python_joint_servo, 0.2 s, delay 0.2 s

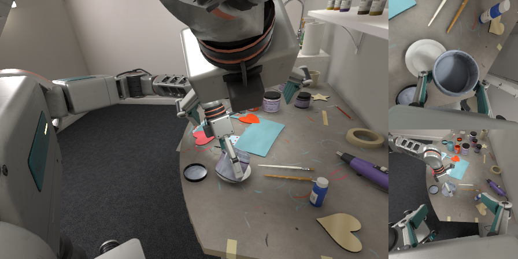R joints -3 127 45 129 -68 52 -16, 480 -167 387, 47 49 -73, 84 -51 20, 144. L joints 90 22 -81 93 -119 86 26, 589 -14 86, 8 -40 -92, -34 -87 35, 88. Torso joints 213. Camera 272 -412 546, 37 77 -52, 87 -48 -9
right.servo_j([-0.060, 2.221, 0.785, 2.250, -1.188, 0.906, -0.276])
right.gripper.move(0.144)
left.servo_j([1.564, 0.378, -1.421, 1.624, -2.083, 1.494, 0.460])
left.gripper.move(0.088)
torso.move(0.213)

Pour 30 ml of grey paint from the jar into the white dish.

left.servo_j([1.560, 0.415, -1.404, 1.534, -1.928, 1.602, 0.355])
left.gripper.move(0.085)
